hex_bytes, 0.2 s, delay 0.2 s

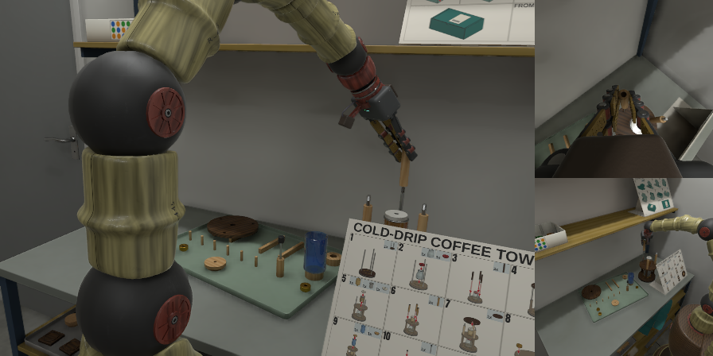R 327 211 963, 60 77 22, 40 -5 -91, 18. Base. Camera 1397, 1 28 96, 100 -2 0

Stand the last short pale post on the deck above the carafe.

7E57FE814800800800ED7800800800
